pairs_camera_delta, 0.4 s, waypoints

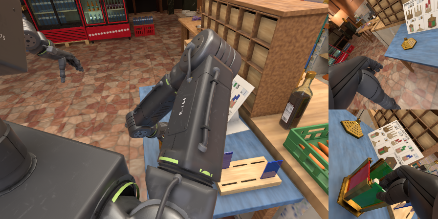R 7 122 718, 20 77 60, 64 -57 52, 0, tips 12 33 104, 20 45 105, 5 46 105, -9 36 47, -18 35 43. L -364 -139 717, 6 80 60, -35 58 -74, 81, tips 13 10 103, 18 -89 104, 3 -90 105, -11 -90 102, -24 -88 86. Base. Camera 683, -6 -80 -60

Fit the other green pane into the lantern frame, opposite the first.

R: position x=+1 y=+10 z=+8 rotation rx=+0.1 ry=+0.0 rz=+0.0 thumb thumb_x=+2 thumb_y=+12 thumb_z=-5 index index_x=-2 index_y=-7 index_z=-3 middle middle_x=+0 middle_y=-4 middle_z=-2 ring ring_x=+0 ring_y=+0 ring_z=+0 little little_x=+1 little_y=-1 little_z=+1 | L: position x=+0 y=+0 z=+0 rotation rx=+0.0 ry=+0.0 rz=+0.0 | base forward=+0 left=+0 turn_left=+0.0
